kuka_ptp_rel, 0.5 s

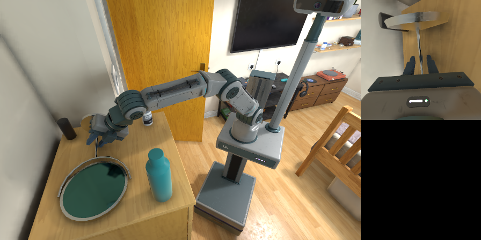R joints 19 39 -18 52 -14 50 108, 686 -424 35, 35 -62 -70, -60 42 -68, 30. Torso joints 615. Camera 902 44 481, -66 -38 -64, -48 88 -2

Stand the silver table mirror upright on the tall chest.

PTP_REL {A1 -0.04, A2 -1.30, A3 0.19, A4 -0.17, A5 0.72, A6 0.50, A7 0.35}
GRIP(0.4)
